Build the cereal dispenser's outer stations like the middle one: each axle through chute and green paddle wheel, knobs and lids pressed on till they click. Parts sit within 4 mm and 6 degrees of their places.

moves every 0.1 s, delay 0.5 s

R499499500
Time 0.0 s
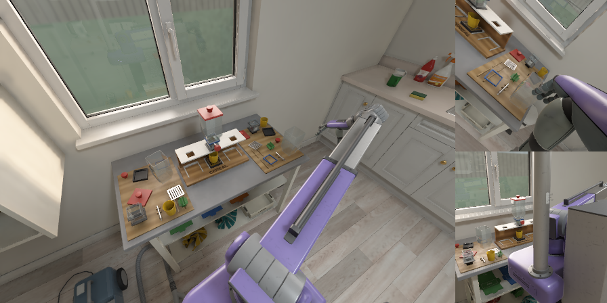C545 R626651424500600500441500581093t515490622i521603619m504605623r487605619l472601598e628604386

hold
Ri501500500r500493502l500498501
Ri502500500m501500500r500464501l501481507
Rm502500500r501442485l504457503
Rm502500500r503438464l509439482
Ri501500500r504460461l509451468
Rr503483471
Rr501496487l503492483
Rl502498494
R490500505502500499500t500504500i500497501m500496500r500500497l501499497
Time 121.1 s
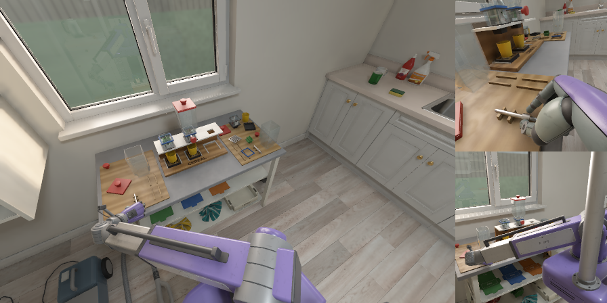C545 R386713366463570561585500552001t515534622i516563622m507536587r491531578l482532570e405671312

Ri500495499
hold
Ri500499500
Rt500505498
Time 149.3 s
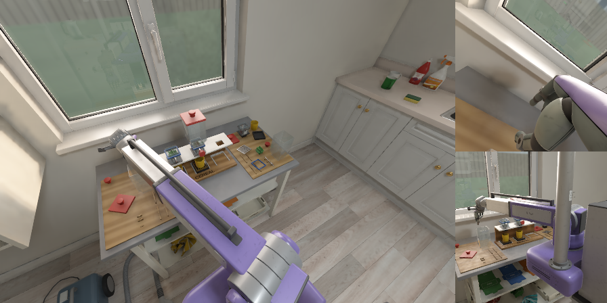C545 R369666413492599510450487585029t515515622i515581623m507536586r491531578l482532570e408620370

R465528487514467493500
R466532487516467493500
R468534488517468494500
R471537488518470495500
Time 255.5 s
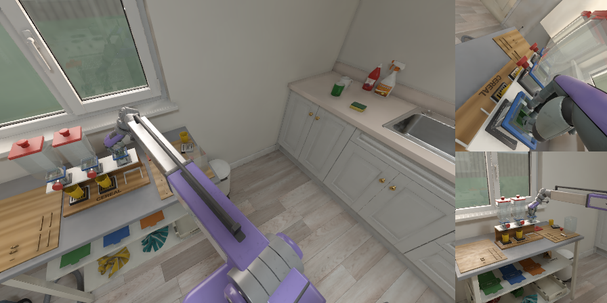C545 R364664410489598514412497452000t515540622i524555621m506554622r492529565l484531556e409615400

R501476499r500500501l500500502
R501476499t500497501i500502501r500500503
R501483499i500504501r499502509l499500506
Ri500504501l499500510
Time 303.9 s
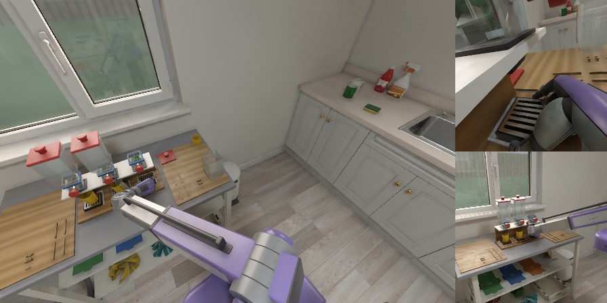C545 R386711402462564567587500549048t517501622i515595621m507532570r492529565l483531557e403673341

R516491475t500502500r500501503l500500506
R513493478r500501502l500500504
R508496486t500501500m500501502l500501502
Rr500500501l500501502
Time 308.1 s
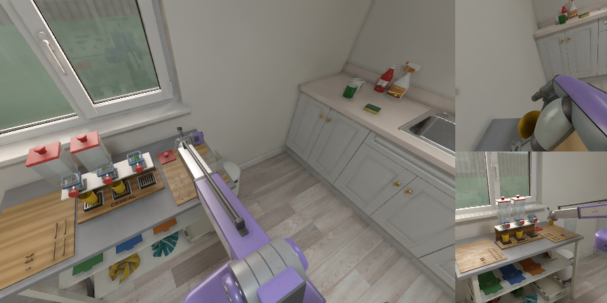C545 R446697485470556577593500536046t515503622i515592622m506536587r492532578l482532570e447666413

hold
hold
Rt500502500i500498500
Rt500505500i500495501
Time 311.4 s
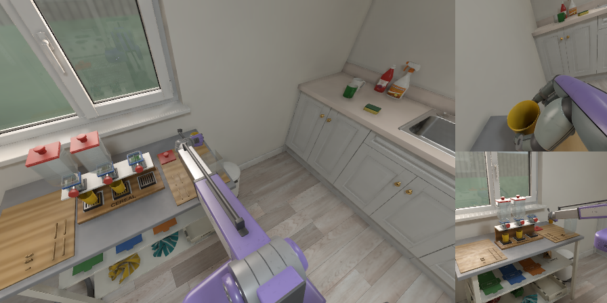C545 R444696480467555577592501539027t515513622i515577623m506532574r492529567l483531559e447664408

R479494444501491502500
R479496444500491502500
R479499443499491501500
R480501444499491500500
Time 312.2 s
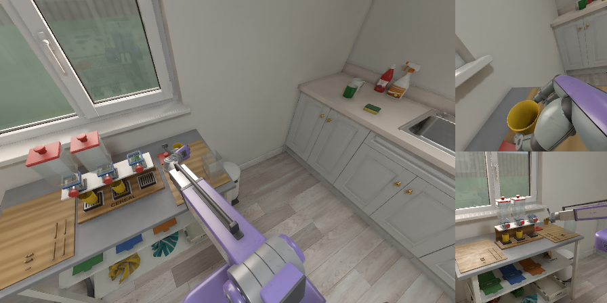C545 R426688442445549568580506560028t515513622i515577623m506533573r492529566l483530559e447658373

R477507445498494497500
R474508446499495496500
R471510449500498495500
R467510465501501495500
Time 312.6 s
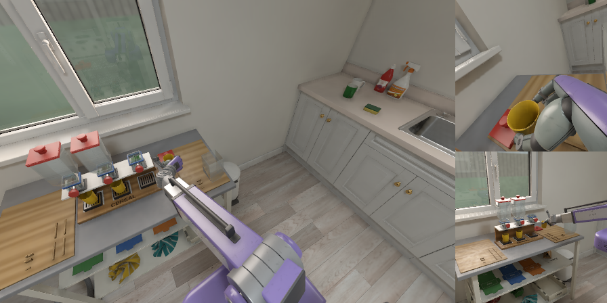C545 R416690417438550560572506569028t515513622i515577623m506533573r492529566l483530559e445657349

R464508493502503496500
R465506515502503497500
R470504524501502499500
R477502523
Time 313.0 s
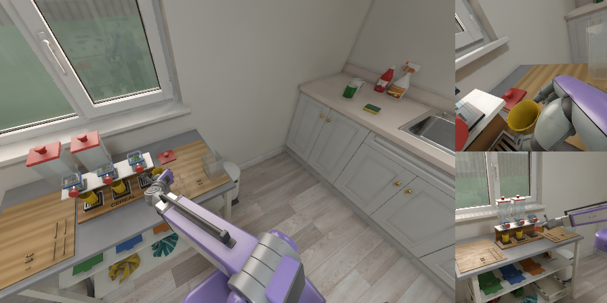C545 R408692398437554556568504573028t515513622i515577623m506533573r492529566l483530559e442658336

R482501520
R487500515
hold
hold
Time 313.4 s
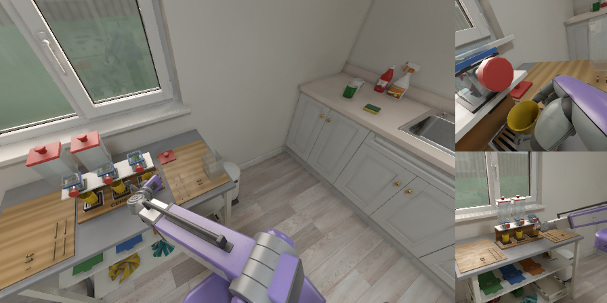C545 R394696396442555559571499571028t515513622i515577623m506533573r492529566l483530559e428662332

hold
hold
hold
hold
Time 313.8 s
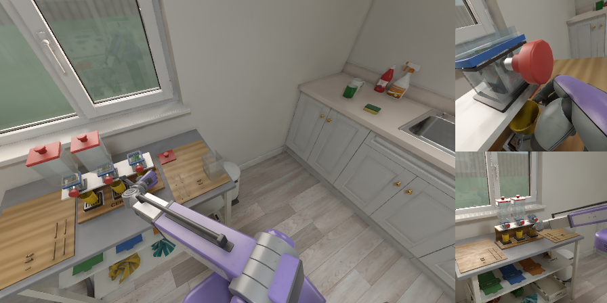C545 R387696403442555559571499570028t515513622i515577623m506533573r492529566l483530559e419663339

hold
hold
R501500501
R501502502499500501500
R501504502499500502500
R502505501
R502504500t502508499
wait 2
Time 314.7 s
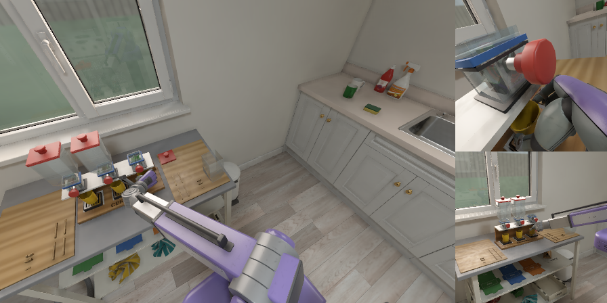C545 R387697403442555559571499571028t515513622i515577623m506533573r492529566l483530559e418664339

hold
Rt499504499i500496500r500500499
Rt499500500i499500500r500500499l500500499
Rt500499500i500501500r499500500l500500499
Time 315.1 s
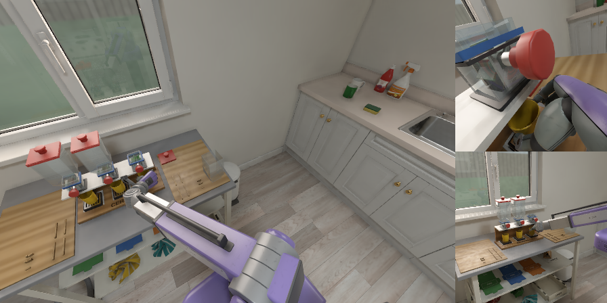C545 R387698403441555559571501571028t516513622i516577623m506533573r492529566l483530559e419665340

Rr499500500l500500501
Rt500498500i501500500r500500501l500500501
Ri500501500r501500500
Rt500495500i500505500m500500501
R502499499t499493500i499510500m500501507r500500503l501500504
R508498493t499492500i500511499m500502509r499500505l501500506
R514497486t499496499i500507499m500503509r499502509l500501508
R520496480t499500500m500502507
R523495478r499502505l500501504
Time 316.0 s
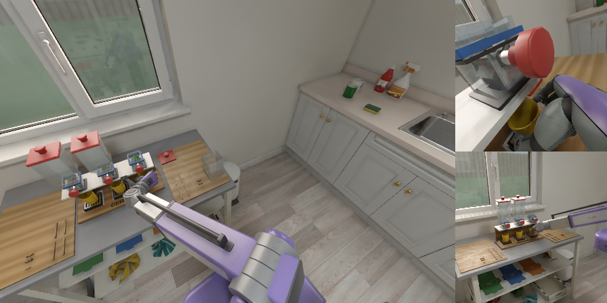C545 R387699403441555559571501571031t516510622i516579623m506533573r492529567l482530559e419665340

R522495479t500501500m500501503l500501502
R518496482r500501502l500501502
R510498489l500501502
R504499496m500500501l500501502
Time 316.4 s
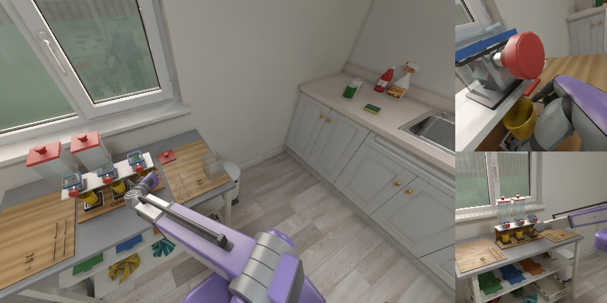C545 R390698401441555559571501571045t516503622i515590622m506535581r492529572l483530564e421665337

Rl500501502
hold
Rl500500501
Ri500501500
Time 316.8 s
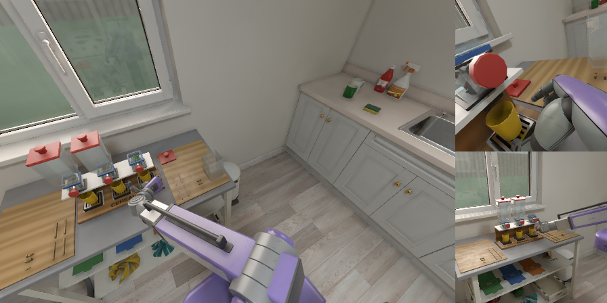C545 R398697392441555559571501570045t515504622i515591622m506536586r491531577l482532568e430663329

Rt500497501i502504500m499506511
Rt500492500i505508498m498524528
Rt500488500i506511497m499546533
Rt500489500i506509498m501554525
Rm502547510
Rm501528501
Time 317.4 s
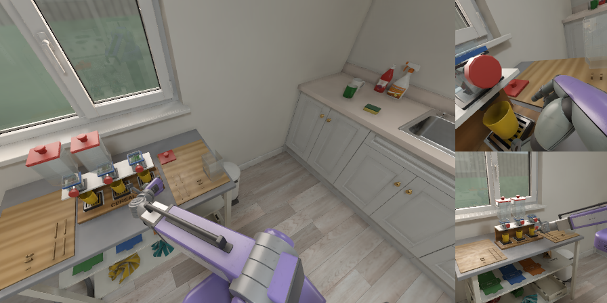C545 R398697392441555559571501570045t515504622i515591622m506536587r492532578l482532570e430663329

hold
hold
R514490505499503495500t500500499m500501500
R527481511498506491500
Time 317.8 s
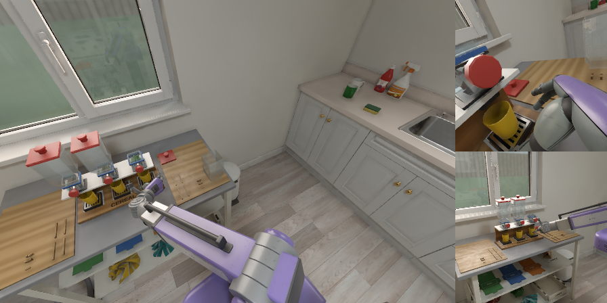C545 R398697392441555559571501570088t515491622i522602619m505585623r492532578l482532570e430663329

R540473516497509487500
R545471518495511486500
R549470517494511485500
R550470516492511485500
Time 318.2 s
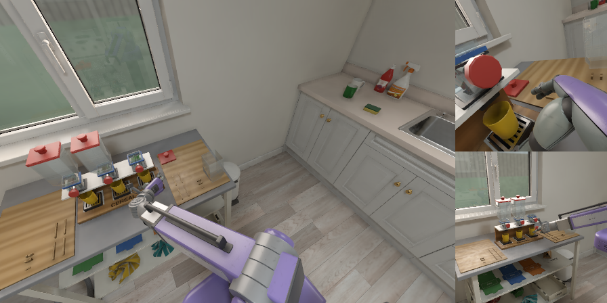C545 R399696392442556559572500570093t515490622i523603619m506605623r492532578l482532570e430662329

R552470515490510486500
R552471515488510487500
R553472514487509488500
R553473513486508489500
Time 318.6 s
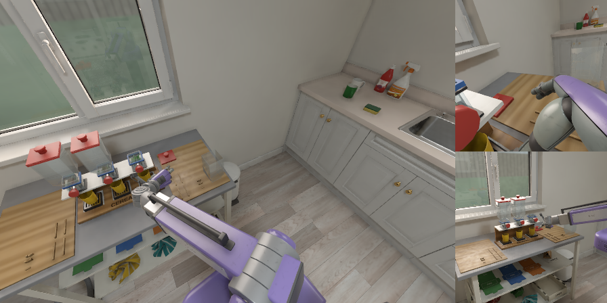C545 R416686399461569562579490561093t515490622i523603619m506605623r492532578l482532570e435650335

R554474513484507490500
R555474514482506491500
R555476515480505492500
R555479516479502493500
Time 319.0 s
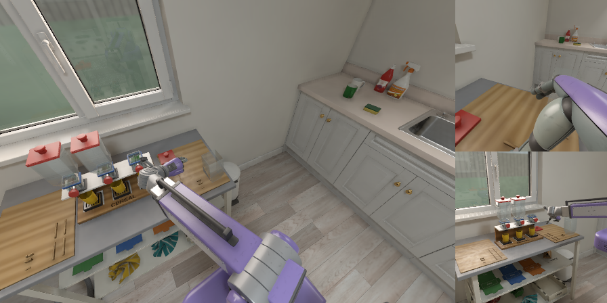C545 R437675404482583553584484553093t515490622i523603619m506605623r492532578l482532570e443637343

R555487519477499495500
R552497520476496497500
R537510515482495498500
R520517508489496499500
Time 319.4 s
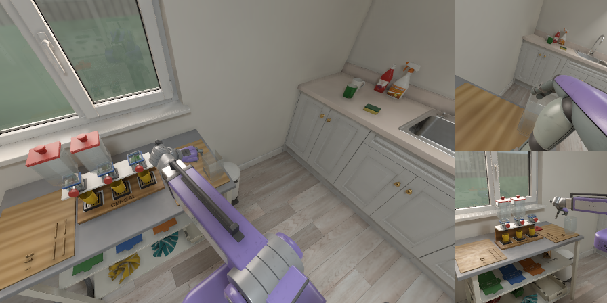C545 R458666408496594533586486550093t515490622i523603619m506605623r492532578l482532570e454623355

R506514502496498499500
R501506500
R501501500
hold
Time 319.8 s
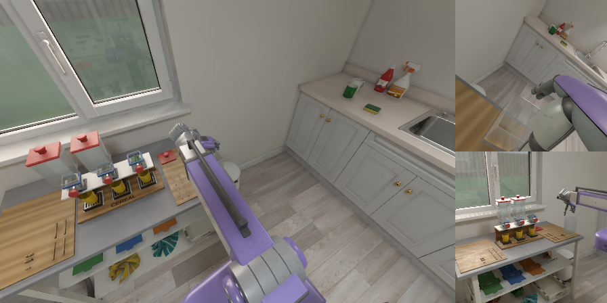C545 R475664414500600506584497554093t515490622i523603619m506605623r492532578l482532570e465616368

hold
R501508499
R502516498500501501500
R502520498
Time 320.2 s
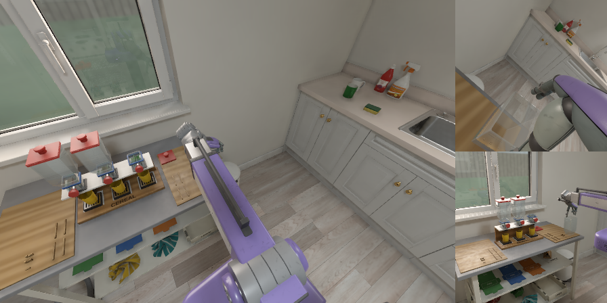C545 R478668414501600500582499557093t515490622i523603619m506605623r492532578l482532570e469619373

R502517499
R501510500
hold
hold
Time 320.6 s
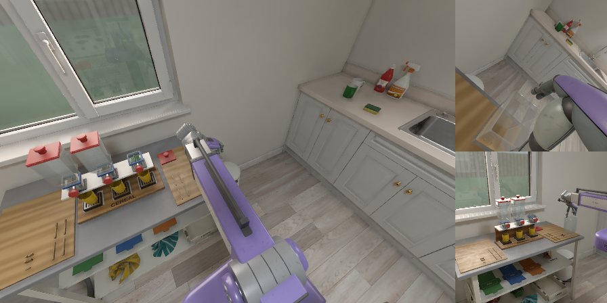C545 R478671414501600500582499557093t515490622i523603619m506605623r492532578l482532570e469620373

hold
Rt500505500i500497501m500496500
Rt500507500i500496501m500495500
Ri500496501m500495500
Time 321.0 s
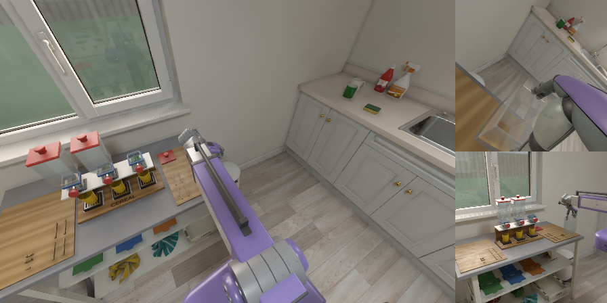C545 R479676414500600500583500556093t515490622i523603619m506605623r492532578l482532570e470625373

Rt500506500m500495500
Rt500506500m500495500
Rt500501500i500504499m500495500
Rt500506501i500501500
Rt500521500i500492502m500489500r500499496l501500498
Rt501537497i499484504m500481500l502499496
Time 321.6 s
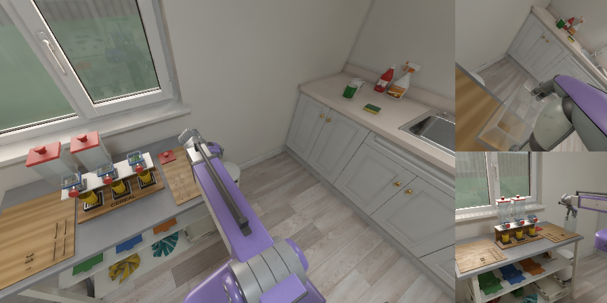C545 R479676414500600500583500556088t515497622i523600620m506599623r492532578l482532570e470625373

Rt502541495i499483503m500478499r500499496
Rt502541494i499483503m500476498r500499496l502499496
Ri499482503r500499496l501499496
Rr500499496l501499496
Rr500499496l501499496
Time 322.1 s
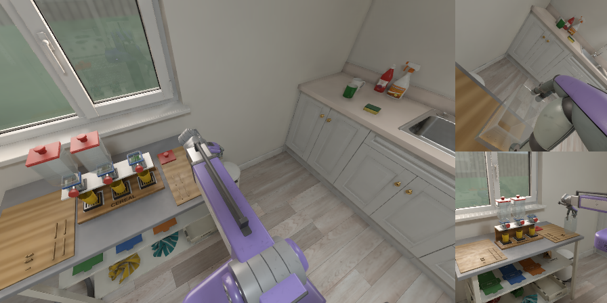C545 R479676414500600500583500556085t515500622i523600620m506598623r492531577l482532569e470625373

Rr500499496l501500496
R500499500
R500488500r500499496
R498475500499498500500r500499496l500501498
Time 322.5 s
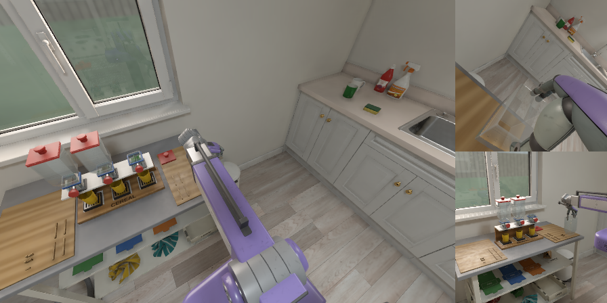C545 R479676414500600500583500556083t515501622i523600620m506598623r492530573l483531565e470625373

R488463501497491502500
R476457503494483504500r500500496
R464457505494478505500
R458459505495476505500
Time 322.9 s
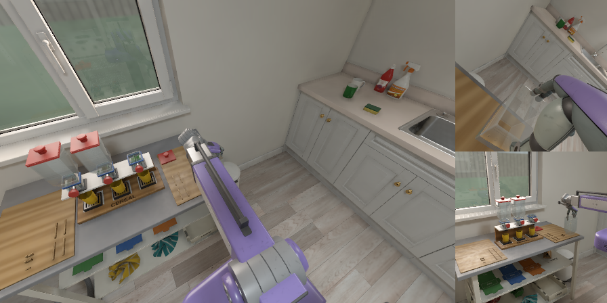C545 R479676414500600500583500556083t515501623i523600620m506598623r492529569l484530559e469624373

R454461503496476505500
R453463502497476505500
R451465501498477504500
R450465500499478504500
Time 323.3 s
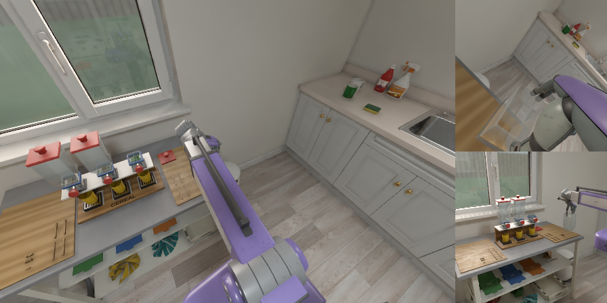C545 R474664415498600496576504565083t515501623i523600620m506598623r492528565l483531557e468614373

R450466498500479503500
R450467497500479503500
R449468496500479503500
R449468495501479503500
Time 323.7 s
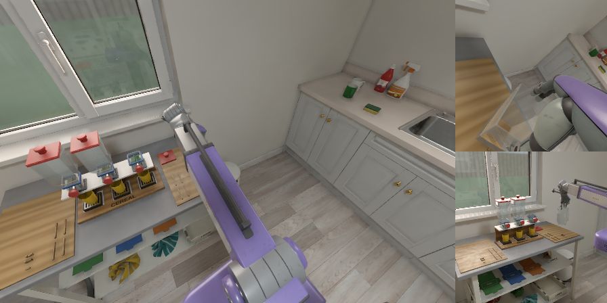C545 R457649416494599488552513585083t515501623i523600620m506598623r492528565l483531557e461600375

R448469494501479503500
R448470493501480503500
R448471492502480503500
R448473491502479502500
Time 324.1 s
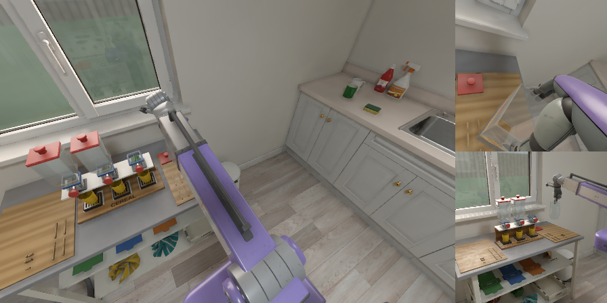C545 R437636415495599486525515596083t515501623i523600620m506598623r492528565l483531557e451589375

R447474490502478502500
R448477490503478502500
R455487490504478503500
R464498491504479503500
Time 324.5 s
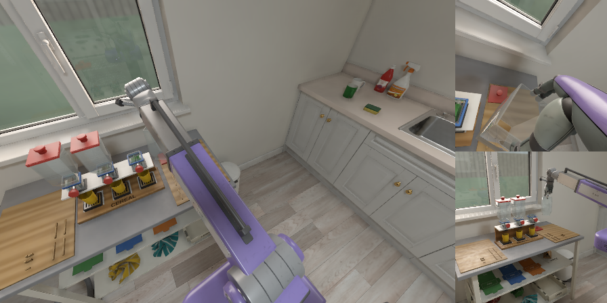C545 R417624413496599486497514599083t515501623i523600620m506598623r492528565l483531557e439579375

R479511494502486502500
R492517497
R501514500
hold
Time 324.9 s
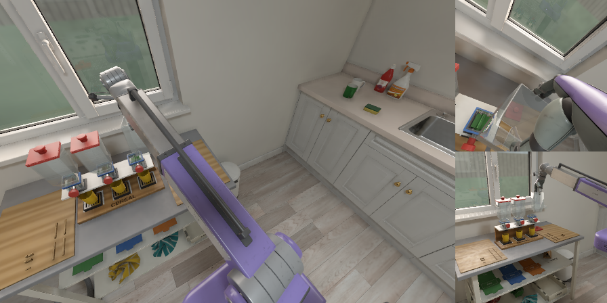C545 R394614409499599489465510593083t515501623i523600620m506598623r492528565l483531557e423570373

hold
hold
R502499499
R503501499500500501500i499483503m500475498l501500500
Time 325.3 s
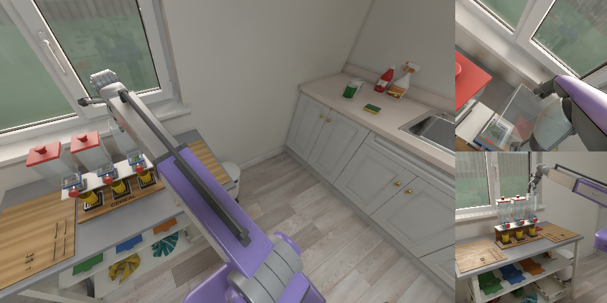C545 R386617408499600491450507586083t515501623i523600620m506598623r492528565l483531557e421573373

R504502499499500502500
R504503499
R503504499499501502500
R502503497
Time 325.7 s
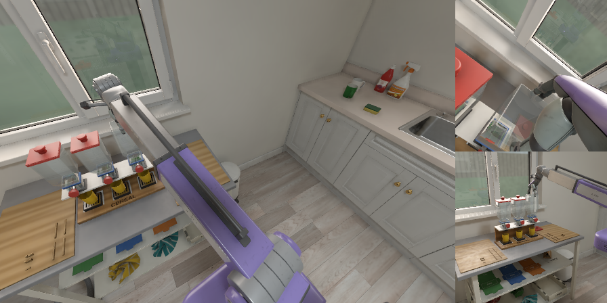C545 R386619408498600491450507586083t515501623i523600620m506598623r492528565l483531557e421575373

R501501496500500500500
R500499494501500500500
R500499493502500499500
R500499493503500499500
